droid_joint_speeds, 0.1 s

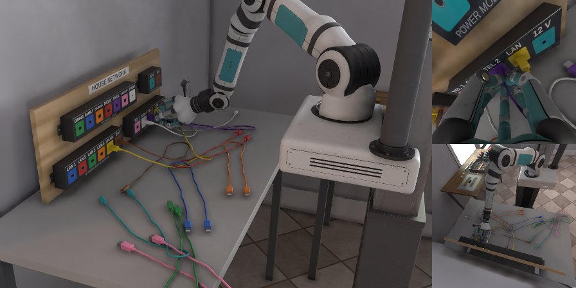R joints 37 62 95 131 46 20, 700 -320 63, 90 0 -44, -44 1 -90, 4, tips 0 -12 145, 12 1 144, 5 8 146, -3 7 145, -11 -1 146. Torso joints 731. Base. Camera -9 1155 707, 29 -86 -41, -94 -33 3

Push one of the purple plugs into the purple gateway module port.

[-0.04, 0.02, -0.10, -0.02, -0.06, 0.07, 0.71, 0.000, 0.000, 0.000, 0.000, 0.000, 0.000, 0.000, 0.000, 0.000, 0.000, 0.000, 0.000, 0.000, 0.000, 0.000, 0.000, -0.003, 0.001, -0.01]
